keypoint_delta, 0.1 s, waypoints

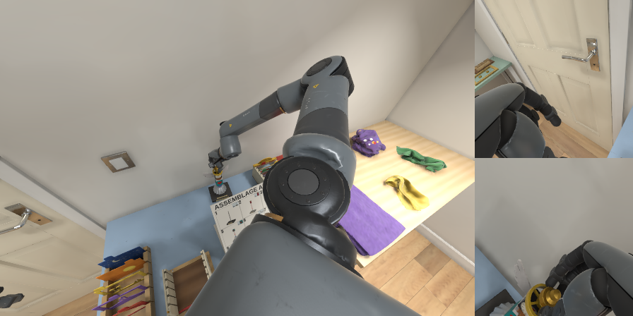R -98 578 517, 2 100 0, -60 1 80, 23, tips 17 28 124, 26 69 125, 6 67 125, -13 40 67. L -527 470 31, 6 96 28, 100 -4 -7, 26, tips 17 -17 123, 26 -75 125, 6 -43 75, -13 -40 66. Base. Head -55 45. Camera 802, 0 70 71, 100 0 0

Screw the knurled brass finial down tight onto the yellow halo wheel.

R500500500482499509517499491t501505498i500496499m500495498r500500498 L500500500504500499495500500t500500500i500500500m500499499r500500500 B500500500
